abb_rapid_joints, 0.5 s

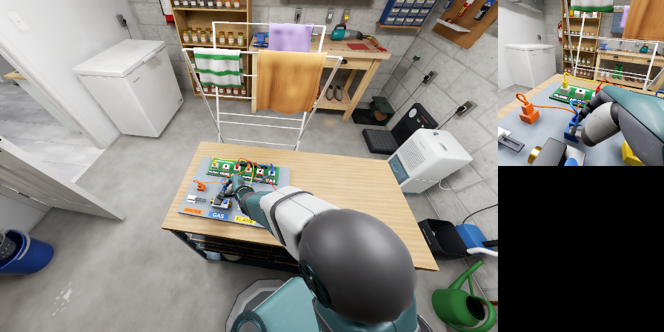R joints -84 31 118 -21 49, 90 602 54, -41 43 -80, 68 73 5, 5, tips 17 32 124, 16 59 126, 7 45 63. Torso joints 579. Base. Head 58 52. Camera -20 237 684, 33 52 -79, 85 -53 0
MoveAbsJ [-83.7,31.5,117.5,-21.2,48.7], vmax, fine, tool0;
g_MoveTo 4.9;
Set_thumb [16.9,31.9,123.9];
Set_index [15.7,58.7,125.8];
Set_middle [6.6,44.7,62.7];
Set_torso [578.9];
Set_base [0.0,0.0,0.0];
Set_head [58.0,52.0];

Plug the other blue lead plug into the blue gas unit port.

MoveAbsJ [-83.7,31.2,117.5,-21.2,48.8], vmax, fine, tool0;
g_MoveTo 23.8;
Set_thumb [15.4,18.1,124.2];
Set_index [14.6,71.3,125.8];
Set_middle [6.6,43.7,66.7];
Set_base [0.1,0.0,0.0];
Set_head [57.9,52.0];
